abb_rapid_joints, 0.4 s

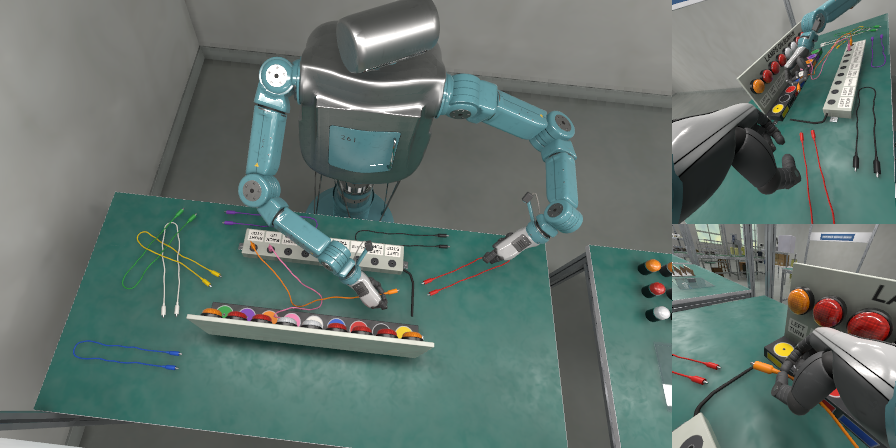R joints 58 11 -73 75 55 -39 46, 508 107 99, -23 52 -83, 92 40 0, 0, tips 18 40 106, 19 53 108, 7 44 68. L joints -9 70 17 105 103 -72 -30, 371 397 189, -17 -20 -96, -77 64 0, 10, tips 17 -29 106, 17 -65 108, 6 -44 74. Torso joints 353. Base. Camera 841 -40 1293, -42 -1 -91, -10 99 3
T_ROB_R: MoveAbsJ [58.5,11.5,-73.3,75.3,54.9,-39.1,46.4], vmax, fine, tool0;
T_ROB_R: g_MoveTo 0.0;
T_ROB_R: Set_thumb [18.4,39.7,106.1];
T_ROB_R: Set_index [18.9,53.4,107.5];
T_ROB_R: Set_middle [6.8,43.8,68.2];
T_ROB_L: MoveAbsJ [-9.3,69.6,17.0,104.6,102.8,-72.0,-30.3], vmax, fine, tool0;
T_ROB_L: g_MoveTo 10.2;
T_ROB_L: Set_thumb [17.4,-29.3,106.4];
T_ROB_L: Set_index [17.4,-65.2,108.2];
T_ROB_L: Set_middle [6.1,-43.8,74.2];
Set_torso [353.2];
Set_base [0.0,0.0,0.0];

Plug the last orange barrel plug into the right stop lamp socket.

T_ROB_R: MoveAbsJ [71.4,12.5,-70.8,67.9,88.2,-55.4,2.4], vmax, fine, tool0;
T_ROB_R: Set_thumb [17.6,42.8,104.9];
T_ROB_R: Set_index [19.5,50.0,105.4];
T_ROB_R: Set_middle [6.6,43.7,71.0];
T_ROB_L: MoveAbsJ [-9.3,69.6,17.0,104.7,102.8,-72.0,-30.3], vmax, fine, tool0;
T_ROB_L: g_MoveTo 10.4;
T_ROB_L: Set_thumb [17.7,-29.0,106.9];
T_ROB_L: Set_index [17.2,-64.8,108.1];
T_ROB_L: Set_middle [6.0,-43.9,74.5];
Set_base [0.1,0.0,0.0];
